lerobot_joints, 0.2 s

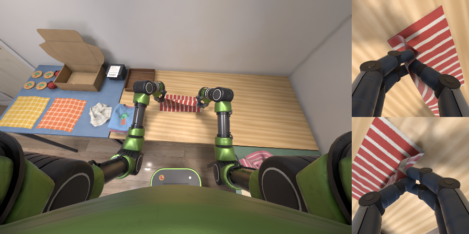R joints 0 3 111 29 -74 144, 554 -155 112, 14 9 -99, -77 -61 -16, 0, tips 0 -1 142, 12 3 146, -12 -1 144. L joints -9 10 103 25 -70 148, 595 90 113, 14 -9 -99, 75 -64 17, 0, tips 0 2 145, 12 -3 146, -12 -3 147. Torso joints 643. Base. Head 0 63. Camera 97 0 829, 45 0 -89, 0 -100 0
{"right_j1.pos": -0.4, "right_j2.pos": 3.2, "right_j3.pos": 111.5, "right_j4.pos": 28.5, "right_j5.pos": -73.7, "right_j6.pos": 144.1, "right_grip.pos": 0, "right_thumb_x.pos": 0.0, "right_thumb_y.pos": -1.0, "right_thumb_z.pos": 142.4, "right_index_x.pos": 11.5, "right_index_y.pos": 2.8, "right_index_z.pos": 146.1, "right_middle_x.pos": -11.5, "right_middle_y.pos": -1.2, "right_middle_z.pos": 144.3, "left_j1.pos": -8.5, "left_j2.pos": 10.2, "left_j3.pos": 102.9, "left_j4.pos": 24.7, "left_j5.pos": -69.7, "left_j6.pos": 148.2, "left_grip.pos": 0, "left_thumb_x.pos": 0.0, "left_thumb_y.pos": 2.2, "left_thumb_z.pos": 144.8, "left_index_x.pos": 11.5, "left_index_y.pos": -3.4, "left_index_z.pos": 146.0, "left_middle_x.pos": -11.5, "left_middle_y.pos": -3.3, "left_middle_z.pos": 147.3, "t1.pos": 643.0, "forward.pos": 0.0, "left.pos": 0.0, "turn_left.pos": 0.0, "pan.pos": 0.0, "tilt.pos": 63.0}

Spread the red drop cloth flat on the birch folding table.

{"right_j1.pos": 0.6, "right_j2.pos": -1.8, "right_j3.pos": 117.1, "right_j4.pos": 30.5, "right_j5.pos": -72.8, "right_j6.pos": 141.8, "right_grip.pos": 0, "right_thumb_x.pos": 0.0, "right_thumb_y.pos": 21.2, "right_thumb_z.pos": 127.7, "right_index_x.pos": 11.5, "right_index_y.pos": -19.7, "right_index_z.pos": 132.6, "right_middle_x.pos": -11.5, "right_middle_y.pos": -19.2, "right_middle_z.pos": 133.5, "left_j1.pos": -9.3, "left_j2.pos": 4.0, "left_j3.pos": 111.2, "left_j4.pos": 24.3, "left_j5.pos": -69.5, "left_j6.pos": 149.0, "left_grip.pos": 0, "left_thumb_x.pos": 0.0, "left_thumb_y.pos": -26.5, "left_thumb_z.pos": 125.6, "left_index_x.pos": 11.5, "left_index_y.pos": 18.6, "left_index_z.pos": 133.2, "left_middle_x.pos": -11.5, "left_middle_y.pos": 21.4, "left_middle_z.pos": 132.8, "t1.pos": 643.1, "forward.pos": 0.1, "left.pos": 0.0, "turn_left.pos": 0.0, "pan.pos": 0.1, "tilt.pos": 63.0}
